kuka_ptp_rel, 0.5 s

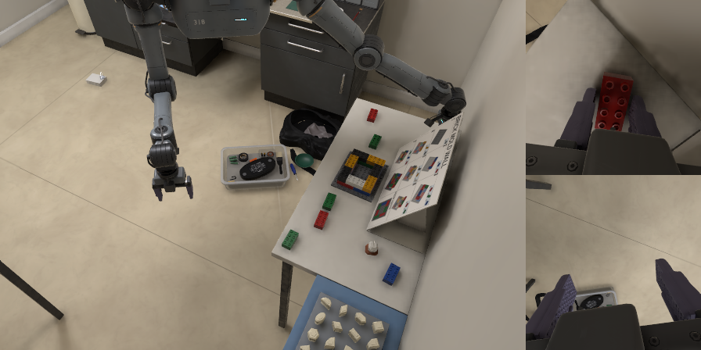R joints 7 0 -6 94 2 -101 4, 469 -205 77, 0 0 -100, 0 -100 0, 94. L joints 21 42 60 25 8 -64 16, 251 840 22, 0 15 -99, 100 4 0, 40. Torso joints 618. Base. Camera 1285 37 1193, -62 5 -79, 9 100 -1

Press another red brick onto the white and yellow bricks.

R: PTP_REL {A1 0.04, A2 -0.03, A3 -0.05, A4 -0.05, A5 0.01, A6 0.02, A7 0.03}
L: PTP_REL {A1 -0.69, A2 -0.96, A3 0.31, A4 3.51, A5 0.58, A6 -2.38, A7 -0.53}
L: GRIP(0.3)
